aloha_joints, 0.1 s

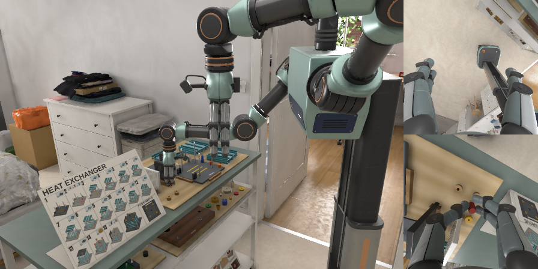R joints 36 -3 58 -2 -93 -85, 602 -211 96, 0 0 -100, 6 100 0, 6, tips 0 -11 145, 12 10 145, -12 14 147. L joints 9 132 122 -49 77 -66, 364 371 515, 0 0 -100, 0 -100 0, 126, tips 0 75 145, 12 -74 147, -12 -74 147. Torso joints 895. Base. Camera 343 1037 759, 9 -94 -33, -100 -8 -3
[0.156, 2.307, 2.134, -0.848, 1.345, -1.153, 1.00, 0.000, 0.075, 0.145, 0.012, -0.074, 0.147, -0.012, -0.074, 0.147, 0.623, -0.047, 1.011, -0.033, -1.630, -1.484, 0.05, 0.000, -0.011, 0.145, 0.012, 0.010, 0.145, -0.012, 0.014, 0.147, 0.895, 0.000, 0.000, 0.000]

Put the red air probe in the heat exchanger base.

[0.155, 2.312, 2.135, -0.845, 1.342, -1.154, 1.00, 0.000, 0.075, 0.145, 0.012, -0.074, 0.147, -0.012, -0.074, 0.147, 0.542, 0.048, 1.252, 0.045, -1.791, -1.411, 0.00, 0.000, -0.008, 0.144, 0.012, 0.010, 0.145, -0.012, 0.009, 0.145, 0.895, 0.000, 0.000, 0.000]
